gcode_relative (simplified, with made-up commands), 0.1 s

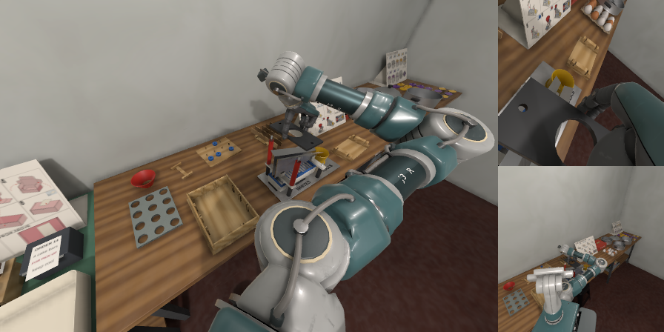R 147 -586 304, 1 1 -100, -50 -87 -2, 75, tips 15 3 125, 24 94 126, 7 94 125, -10 43 56, -22 42 51. Base. Head -65 45. Camera 83 -80 625, 30 -64 -71, -91 -42 0

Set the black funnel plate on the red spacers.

G91 G1 X-2.0 Y0.8 Z-6.6 A0.0 B0.2 C-0.3 S60.5
